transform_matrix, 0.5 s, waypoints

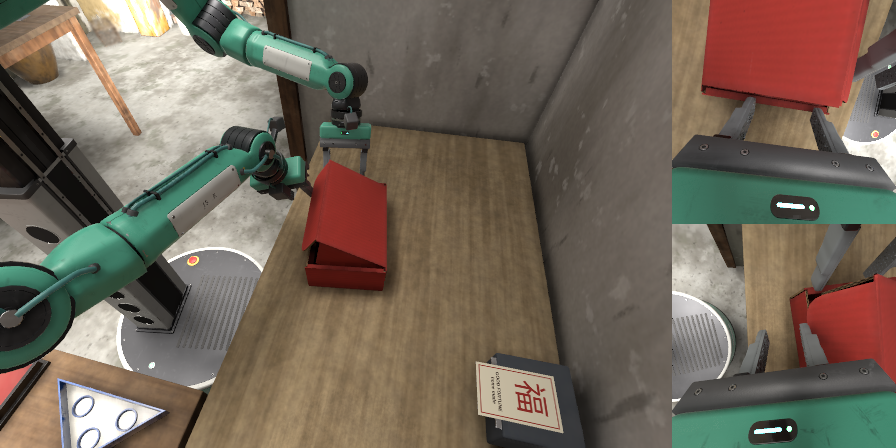R 460 25 87, 28 37 -89, 96 -2 29, 39. L 558 86 85, -1 -41 -91, -100 2 0, 70. Base. Camera 596 -500 633, -7 62 -78, 100 7 -3
right matrix: -0.088 0.957 0.276 0.460 0.928 -0.022 0.372 0.025 0.362 0.288 -0.886 0.087; gripper: 0.039
left matrix: -0.020 -1.000 -0.010 0.558 -0.910 0.023 -0.413 0.086 0.414 0.000 -0.910 0.085; gripper: 0.070
base: 0.000 0.000 0.000

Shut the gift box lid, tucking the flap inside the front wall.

right matrix: -0.117 0.931 0.346 0.487 0.927 -0.023 0.374 0.025 0.356 0.364 -0.861 0.082; gripper: 0.040
left matrix: -0.014 -1.000 -0.007 0.558 -0.916 0.016 -0.401 0.086 0.401 0.001 -0.916 0.074
